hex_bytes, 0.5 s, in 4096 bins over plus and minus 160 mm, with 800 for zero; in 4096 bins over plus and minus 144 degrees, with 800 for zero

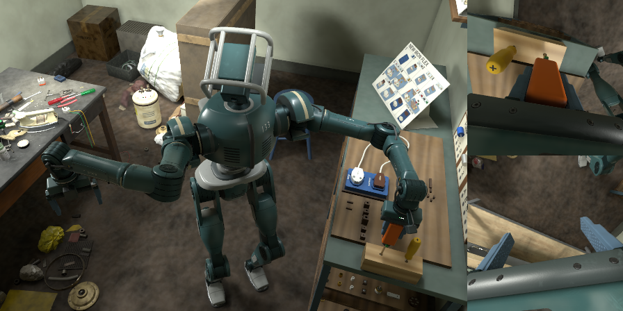R -473 907 733, 0 100 0, 94 0 35, 110. L 512 1043 726, 0 100 -1, -95 0 32, 42. Base. Camera 1253, 0 69 72, 100 0 0

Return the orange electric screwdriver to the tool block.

8008008008008008000008038029AD800800800B5D800800800
